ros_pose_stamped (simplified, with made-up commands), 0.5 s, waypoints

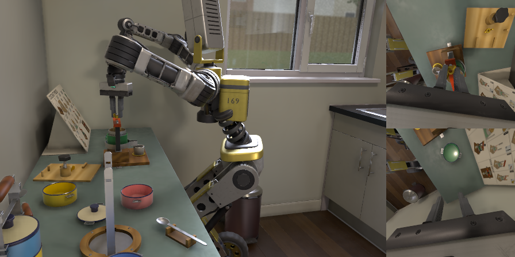R 459 -220 343, 0 0 -100, 99 13 0, 36. L 366 159 204, 0 1 -100, 100 -5 0, 16. Base. Camera -85 1312 465, 13 -96 -25, -99 -14 3
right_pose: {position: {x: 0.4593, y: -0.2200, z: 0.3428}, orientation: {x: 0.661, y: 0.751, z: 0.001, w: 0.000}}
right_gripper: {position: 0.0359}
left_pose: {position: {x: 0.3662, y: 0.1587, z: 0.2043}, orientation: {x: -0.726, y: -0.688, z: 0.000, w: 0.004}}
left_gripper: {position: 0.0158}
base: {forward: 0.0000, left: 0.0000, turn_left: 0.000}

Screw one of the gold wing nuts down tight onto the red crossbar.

left_pose: {position: {x: 0.3665, y: 0.1595, z: 0.1872}, orientation: {x: -0.726, y: -0.688, z: 0.000, w: 0.004}}
left_gripper: {position: 0.0085}
